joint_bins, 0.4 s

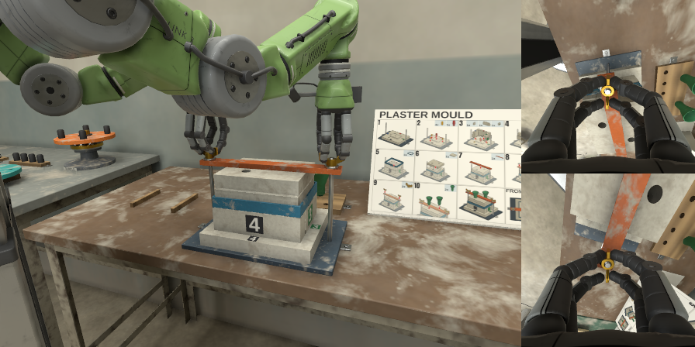R joints -10 -20 72 62 117 151 78, 469 -131 211, 0 0 -100, 66 75 0, 5, tips 19 -10 146, 18 11 146, -18 8 146, -18 -14 141. L joints -18 -53 76 93 68 -157 -76, 324 120 210, 0 0 -100, 95 32 0, 5, tips 19 9 146, 18 -11 147, -18 -13 142, -18 9 145. Torso joints 817. Base. Camera -43 -545 371, 59 75 -29, 78 -62 -4

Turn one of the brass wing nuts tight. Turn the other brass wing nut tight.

128 129 127 127 128 128 128 44 128 122 129 128 135 129 128 139 129 128 121 131 128 129 128 127 128 128 128 46 128 137 129 128 122 128 128 120 131 128 139 129 128 128 128 128
